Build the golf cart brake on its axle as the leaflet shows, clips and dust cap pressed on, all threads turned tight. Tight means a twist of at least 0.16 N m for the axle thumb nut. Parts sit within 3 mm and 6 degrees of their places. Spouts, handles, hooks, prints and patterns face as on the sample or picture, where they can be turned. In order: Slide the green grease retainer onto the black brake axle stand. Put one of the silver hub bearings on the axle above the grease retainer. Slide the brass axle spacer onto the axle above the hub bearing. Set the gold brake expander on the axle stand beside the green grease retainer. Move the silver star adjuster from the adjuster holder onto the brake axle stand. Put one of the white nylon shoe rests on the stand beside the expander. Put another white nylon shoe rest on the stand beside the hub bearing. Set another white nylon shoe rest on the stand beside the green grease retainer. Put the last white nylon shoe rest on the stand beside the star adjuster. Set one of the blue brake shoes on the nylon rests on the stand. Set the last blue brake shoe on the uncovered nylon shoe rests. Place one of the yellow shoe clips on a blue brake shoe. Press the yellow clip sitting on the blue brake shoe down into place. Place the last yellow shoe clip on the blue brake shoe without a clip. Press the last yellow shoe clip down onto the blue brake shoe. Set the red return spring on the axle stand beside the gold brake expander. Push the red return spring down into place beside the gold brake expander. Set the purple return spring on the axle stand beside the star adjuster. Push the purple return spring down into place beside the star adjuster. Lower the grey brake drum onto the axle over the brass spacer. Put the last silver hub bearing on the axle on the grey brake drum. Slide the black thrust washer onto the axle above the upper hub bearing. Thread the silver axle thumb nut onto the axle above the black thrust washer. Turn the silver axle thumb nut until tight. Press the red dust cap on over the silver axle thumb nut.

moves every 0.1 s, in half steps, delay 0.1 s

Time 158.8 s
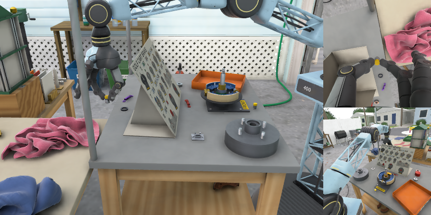C526 R454601481500600499405500530010t500482675i530598675m500516677r470604673e568530504

R514388511500486500500i500498500
R518390513500486498500
R523390517500486498500i500497501
R531400523500486498500
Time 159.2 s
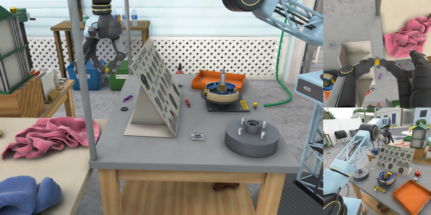C526 R457577484500600499402500520010t500482675i530596676m500516677r470607671e570526505

R541422530500486500500e537428533
R549446534500488500500e552408546
R553464538500488498500
R557486538500490500500
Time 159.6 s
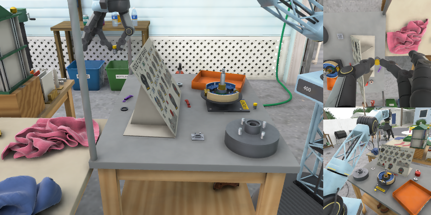C526 R466562490500600499401500511010t500482675i530594676m500516677r470607671e580509513

R561508536500492500500
R567516539500492500500
R575518537500492500500
R585520537500492500500
